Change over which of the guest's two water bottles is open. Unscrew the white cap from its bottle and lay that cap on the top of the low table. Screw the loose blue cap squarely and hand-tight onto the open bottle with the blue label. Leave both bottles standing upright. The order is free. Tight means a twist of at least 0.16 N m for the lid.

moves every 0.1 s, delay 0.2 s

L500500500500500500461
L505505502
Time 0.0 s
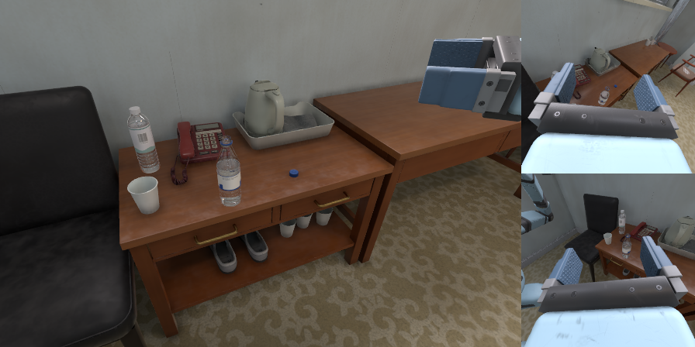C536 R551524337413507549549491587094e630596261 L432499356541507591591493459094e345569303

L513513507499500500500
L522522512498499501500
L530529516497499502500
L530528515
L521521511498500501500e493462495
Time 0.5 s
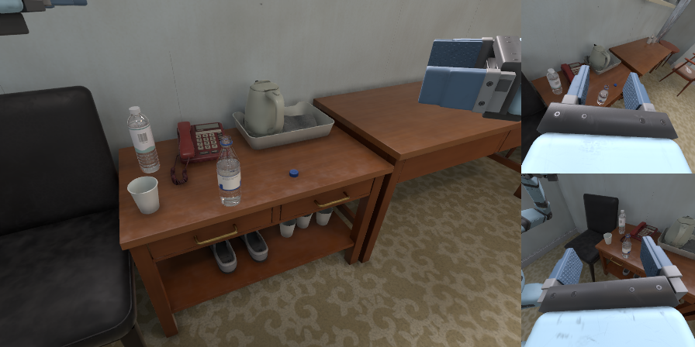C536 R551524337413507549549491587094e630596261 L441508361540510591592493460055e342561302

L514515508e497474499
L512513507499499500500e505499511
L512513507499499500500e516523523
L516516509498500500500e521532528
L524524513497500501500e531539535
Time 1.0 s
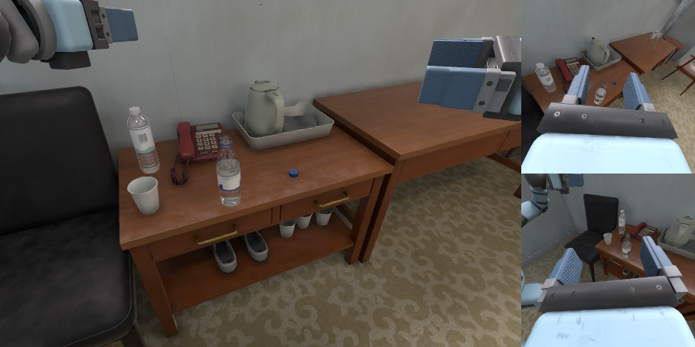C536 R551524337413507549549491587094e630596261 L451518367539513591592492462055e344555306

L533532517497499502500
L537536520497499501500
L537536519497499501500
L536536519497499502500
L536536519497499501500
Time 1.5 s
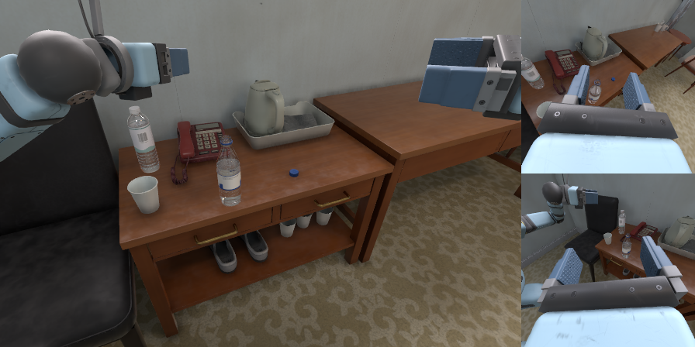C536 R551524337413507549549491587094e630595261 L469536376537519591593493463055e364576324

L536536519497499501500
L535536519497499501500
L535536520496499502500e536525509
L534537521496498502500
L533538522496498501500
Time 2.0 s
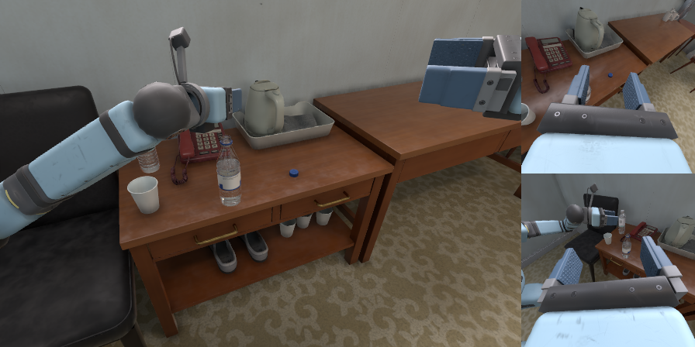C536 R551524337413507549549491587094e630596261 L487554386535525590594493466055e384591332

L532538523495498502500
L530538524494498502500
L529538525494498502500
L527539527493498502500
L525539528492497503500
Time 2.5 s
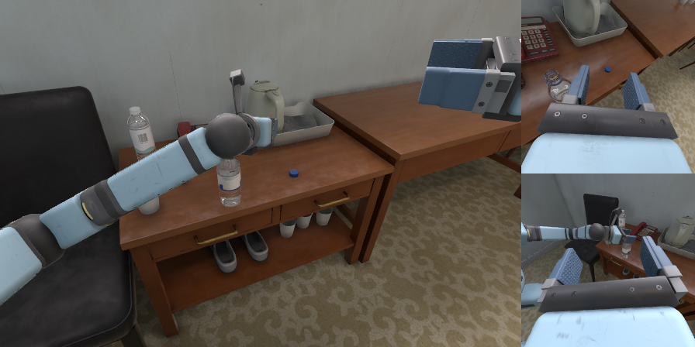C536 R551524337413507549549491587094e630596261 L505576399530535589595494470055e403600335

L522540530491497503500
L520539531491497503500e531506504
L519539532490496503500
L517540533490496503500
L515540534490496504500
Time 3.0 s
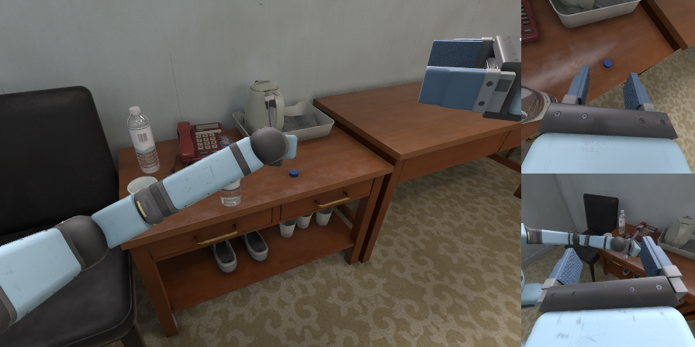C536 R551524337413507549549491587094e630595261 L519600418521553582597495478055e421603338

L515539534489496504500
L515539534489495503500
L514537532490495503500
L510529525492497503500
L506519517494498502500
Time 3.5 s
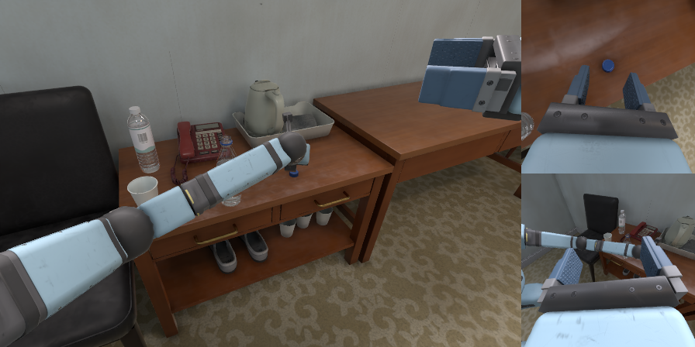C536 R551524337413507549549491587094e630595261 L527620434511568573599499486055e442598341

L502510510
L500503504499499500500
hold
hold
hold
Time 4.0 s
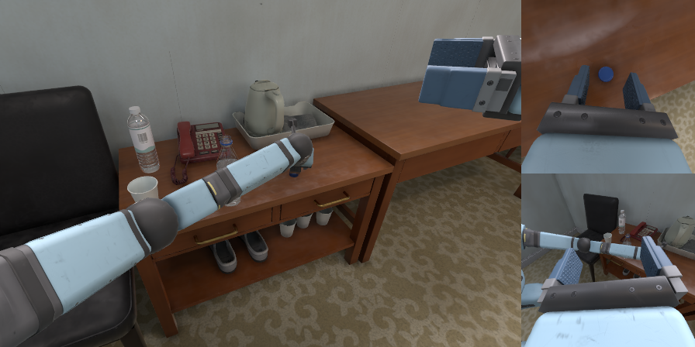C536 R551524337413507549549491587094e630595261 L529625439508572569599500488055e450595342

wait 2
L500506505
L500512510
L501518513
L501520513
L501515508
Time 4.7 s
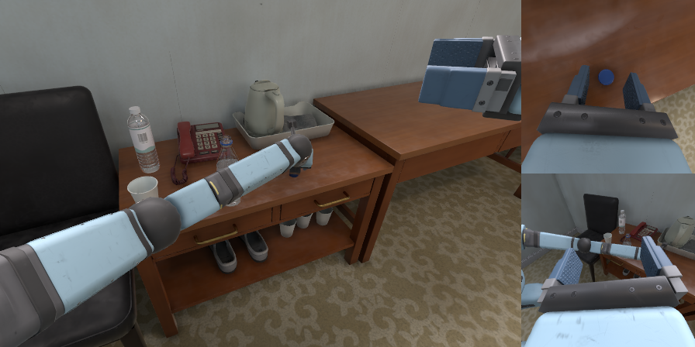C536 R551524337413507549549491587094e630595261 L529629442508572569599500488055e453594341

L500509504
hold
L500501500
L500500500500500500471
hold
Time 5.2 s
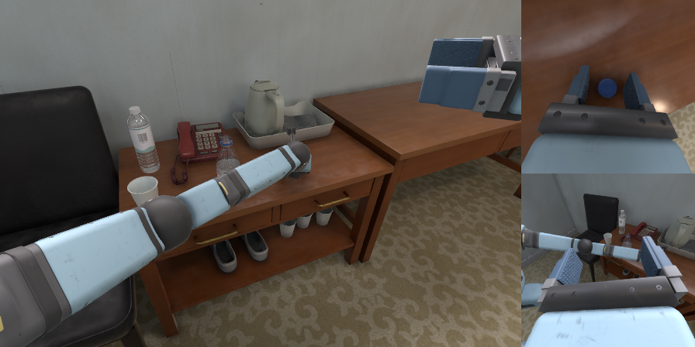C536 R551524337413507549549491587094e630595261 L530635445508572569599500488055e457593341

hold
hold
hold
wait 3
L499495499
L498491496
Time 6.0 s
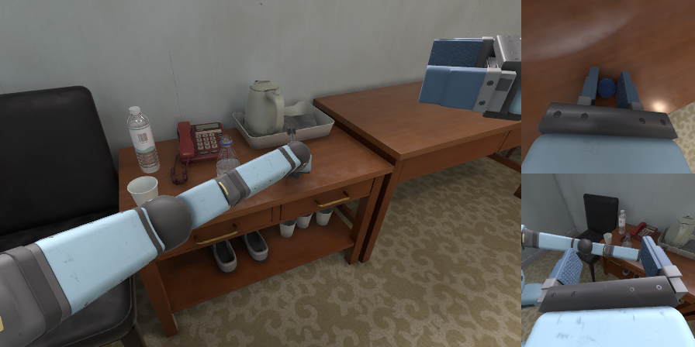C536 R551524337413507549549491587094e630595261 L530635445508572569599500488031e457593341

L495490487
L491491477
L488495470
L488500468
L490507474
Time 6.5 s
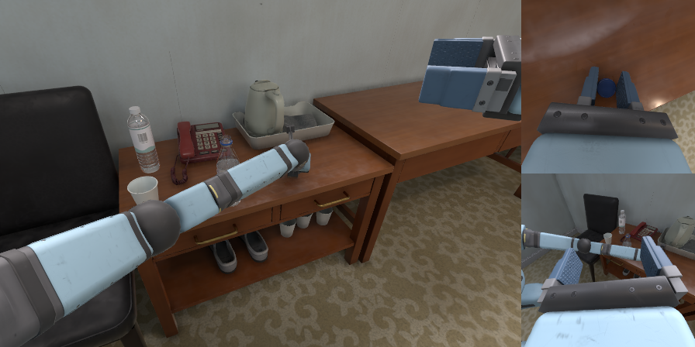C536 R551524337413507549548491587094e630595261 L527630438508572569599500488031e445599340

L492512482
L496511491
L499507498500500500524
hold
hold
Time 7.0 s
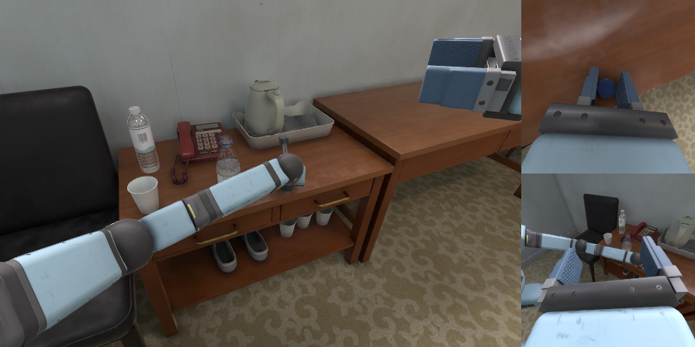C536 R551524337413507549548491587094e630595261 L523634427508572569599500488031e438605337

L500501500
hold
hold
hold
L500499500497498499500
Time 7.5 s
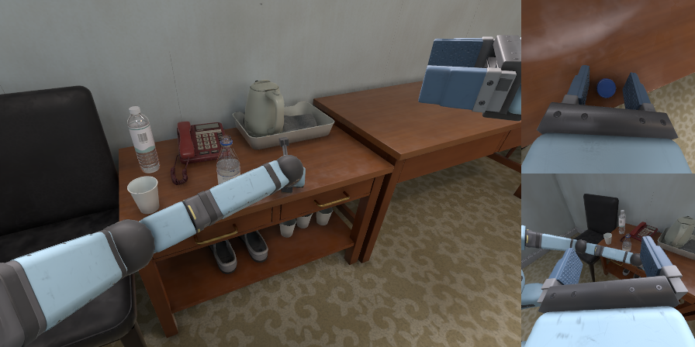C536 R551524337413507549549491587094e630595261 L523635427508572569599500488055e438605337

L500497499493496497500
L500496499489494496500
L499496498486492495500
L500495498485491495500
L500494498485491496500
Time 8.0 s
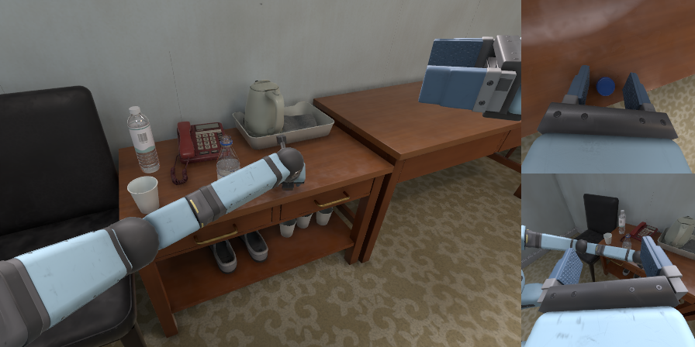C536 R551524337413507549549491587094e630595261 L522633427507583555600492499055e441603338

L500494498486490497500
L500495498486490497500
L500495498485490497500
L500494498485489498500
L500493498486489499500
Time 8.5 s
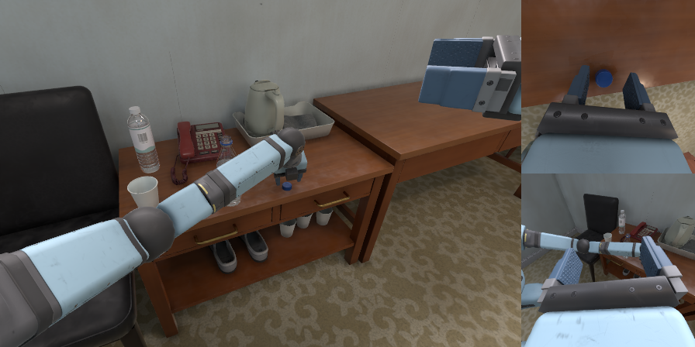C536 R551524337413507549549491587094e630595261 L523630426504595531597489521055e450598340

L500494498486490500500
L500495497485489500500
L500494497486489500500
L499495498490492501500
L500497499494495501500
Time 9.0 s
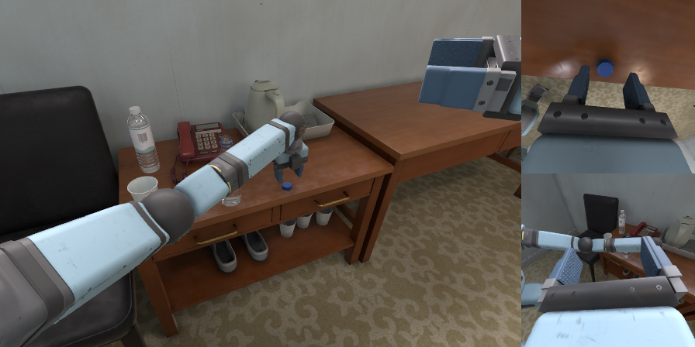C536 R551524337413507549549491587094e630595261 L522627424501600505590497542055e460588343

L500498500497497500500
L499499500498499500500
hold
hold
hold
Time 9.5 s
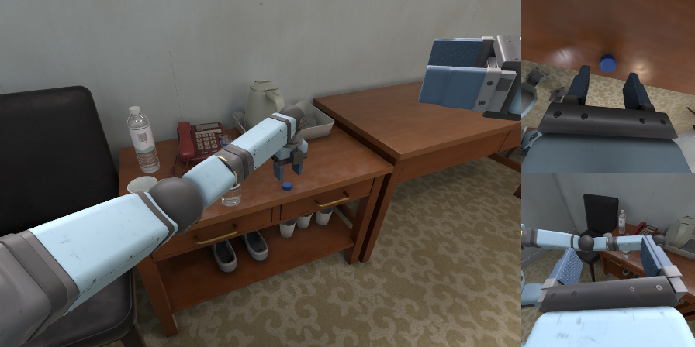C536 R551524337413507549549491587094e630595261 L522626424500600500589500546055e463585344

L500507500
L500515499
L500522499
L500523500
L499518500
L499511500500499500500
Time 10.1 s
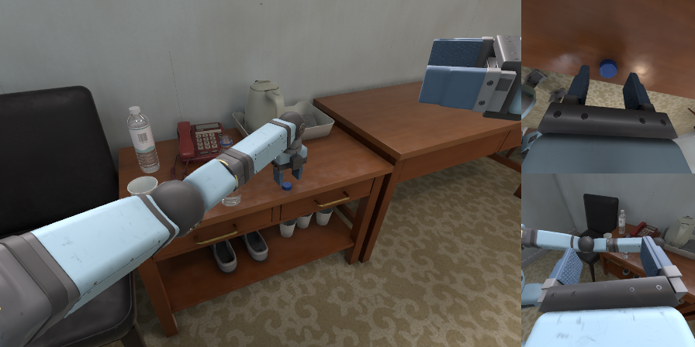C536 R551524337413507549549491587094e630595261 L522634424500600500589500546055e464587342

hold
hold
L500500500500500500470
L500500500
hold
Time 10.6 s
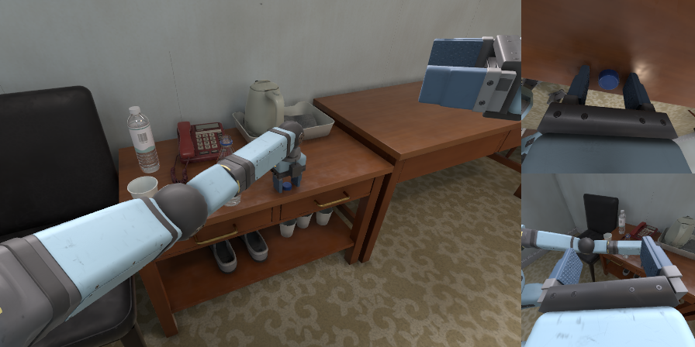C536 R551524337413507549549491587094e630595261 L522638424500600500589500546055e464587342

hold
hold
hold
L500499500500500500494
L500493500
L500486500
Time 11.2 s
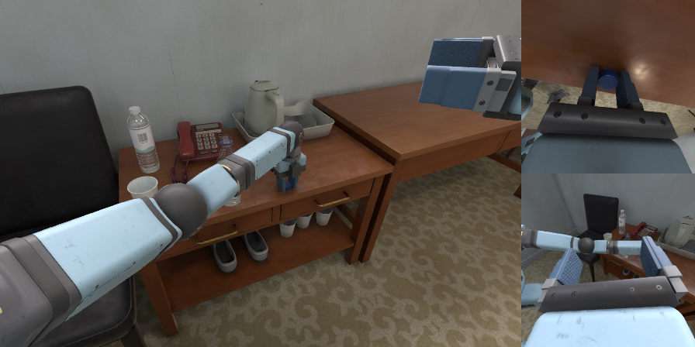C536 R551524337413507549549491587094e630595261 L522637424500600500589500546031e465587342

L500483500
L500484500
L500490500
hold
hold
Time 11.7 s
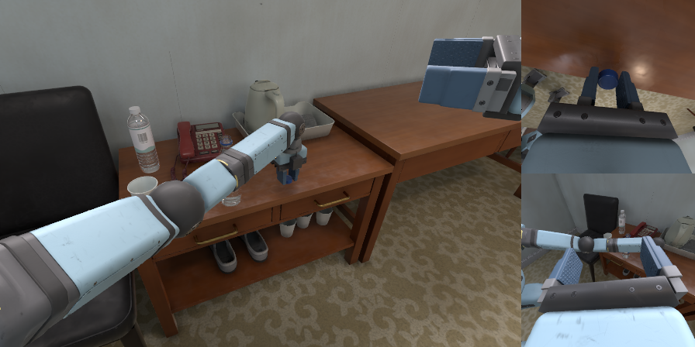C536 R551524337413507549549491587094e630595261 L522630424500600500589500546031e463586343

L499490500500499500500
L498476499500497500500
L497462499500495500500
L496453499500494500500
L495448498500493500500
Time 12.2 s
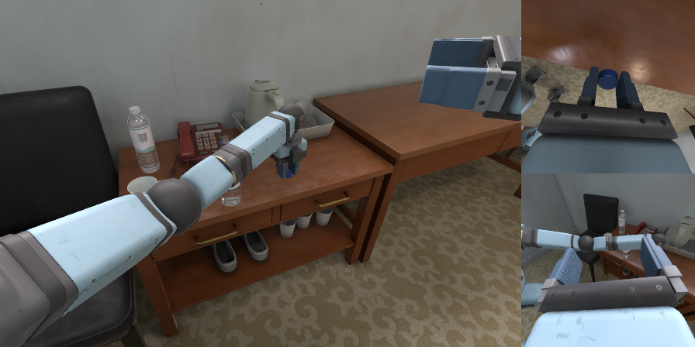C536 R551524337413507549548491587094e630595261 L521620424500600500586500550031e461585344

L495447498499493500500
L494448498499493500500
L491448497500492500500
L487450496500490500500
L483453494500487500500e480480511
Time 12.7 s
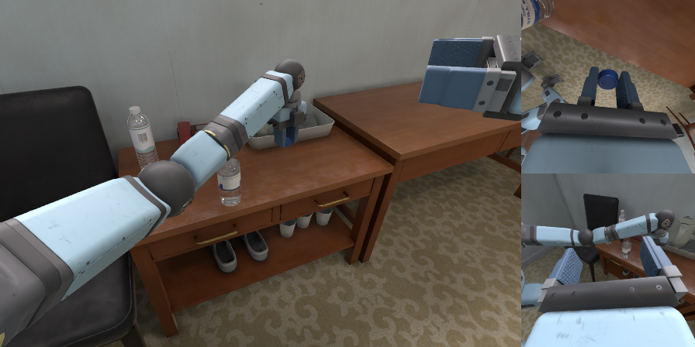C536 R551524337413507549548491587094e630596261 L518591422500600500579500562031e458577348

L477460492500485500500e459474515
L469468490499483500500e448473515
L465480488499482500500e447482509
L463491487499482500500e448491503
L462498486499482500500e450497499
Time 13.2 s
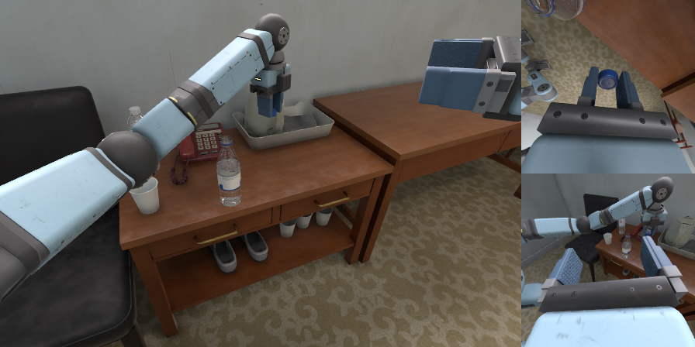C536 R551524337413507549549491587094e630596261 L504571417500600501557499582031e437566354

L461502487499482500500e453501496
L462505487499482500500e454500494
L465507488499483500500e456495493
L475509491500488500500e466496493
L486510495500491500500e479495496
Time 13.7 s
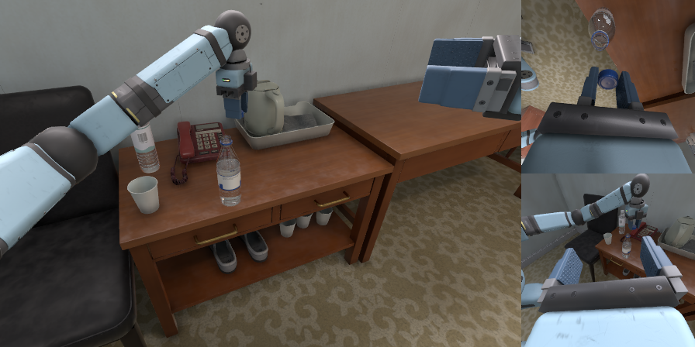C536 R551524337413507549548491587094e630596261 L483572410500600500526500596031e411564352

L495508499499481500500e486486499
L498502501500467500500e486475500
L500499500500457500500e487470500
L500499500500450499500e492480500
L500500500500447499500
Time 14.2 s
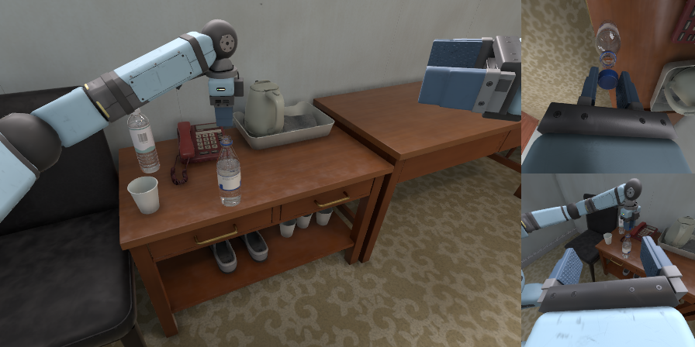C536 R551524337413507549548491587094e630596261 L479575409500600500478500597031e402554352

L500501500500447500500
L500501500500447500500
L500500500500447500500e501503500
L500499500500447500500
L500499500500447500500e500495501
